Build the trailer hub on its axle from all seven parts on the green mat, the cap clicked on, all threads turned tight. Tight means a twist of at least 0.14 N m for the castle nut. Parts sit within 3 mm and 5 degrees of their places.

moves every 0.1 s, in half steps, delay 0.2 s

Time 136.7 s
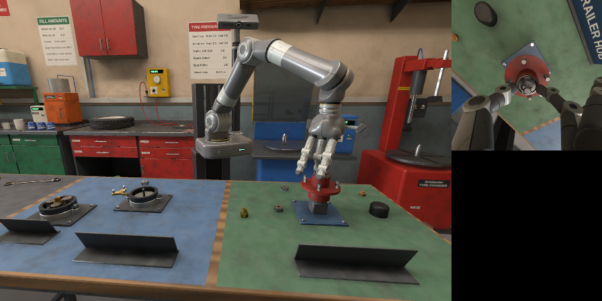C515 R579555414500600500442500418036t500469676i530625657m500528678r470624657e526454492

R498500500502400500500
R500500500502400500500
R500500500500400500500
R500500500500400500500
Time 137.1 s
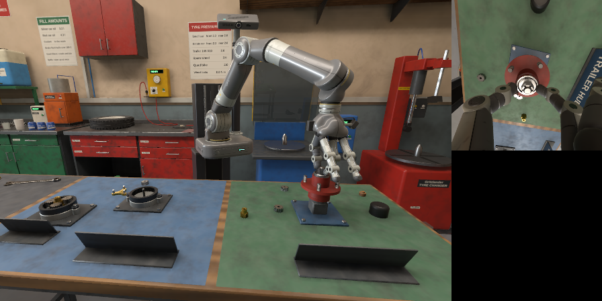C515 R578555414500600500518500402036t500469676i530625657m500528678r470625657e522454489

R498500500500400500500
R498500498500400500500
R500500500500402500500
R500500500500408500500
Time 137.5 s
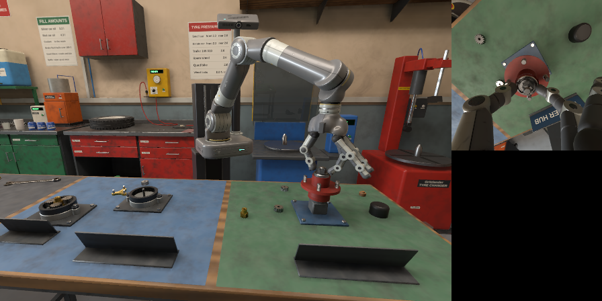C515 R578555414500600500582500443036t500469676i530625657m500528678r470625657e519454486

R500500500500418500500
R500500500500444500500
R500500500500478500500
hold
